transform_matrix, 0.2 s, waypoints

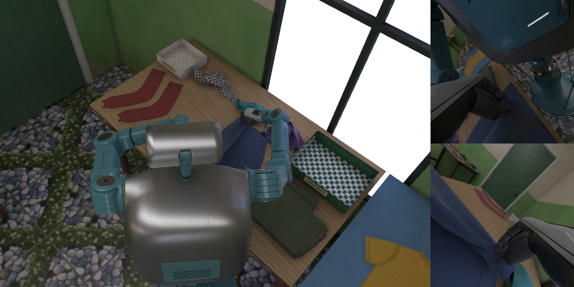R 600 -290 94, 21 20 -96, 68 68 29, 0, tips 16 44 122, 20 57 125, 5 58 124. L 300 -37 191, 8 7 -99, 72 69 11, 0, tips 17 -44 123, 22 -57 125, 4 -52 123. Base. Camera -522 -8 1538, 57 -7 -82, -8 -100 3
right matrix: -0.705 0.678 0.209 0.600 0.710 0.675 0.201 -0.290 -0.005 0.290 -0.957 0.094; gripper: 0.000; thumb: 0.016 0.044 0.122; index: 0.020 0.057 0.125; middle: 0.005 0.058 0.124
left matrix: -0.689 0.721 0.077 0.300 0.725 0.685 0.072 -0.037 -0.001 0.105 -0.994 0.191; gripper: 0.000; thumb: 0.017 -0.044 0.123; index: 0.022 -0.057 0.125; middle: 0.004 -0.052 0.123
base: 0.000 0.000 0.000

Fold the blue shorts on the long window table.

right matrix: -0.711 0.666 0.225 0.594 0.703 0.676 0.220 -0.296 -0.006 0.315 -0.949 0.087; thumb: 0.021 0.074 0.105; index: 0.020 0.033 0.113; middle: 0.005 0.047 0.119
left matrix: -0.690 0.719 0.091 0.288 0.724 0.684 0.084 -0.048 -0.002 0.124 -0.992 0.173; thumb: 0.021 -0.076 0.104; index: 0.019 -0.031 0.112; middle: 0.005 -0.045 0.119
